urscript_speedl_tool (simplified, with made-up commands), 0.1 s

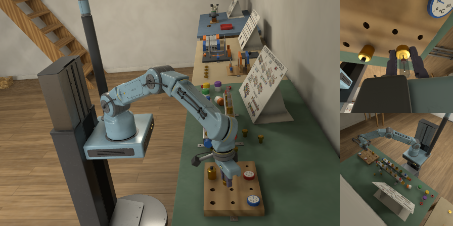R 106 685 862, 1 100 2, 31 1 -95, 26. Base. Camera 1591, -5 44 90, 99 11 0

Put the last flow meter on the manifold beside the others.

speedl(in_tool([0.081, -0.222, -0.085, -0.01, -0.07, 0.63]), a=5)
rq_move(255)
set_base([0.000, 0.000, 0.00])
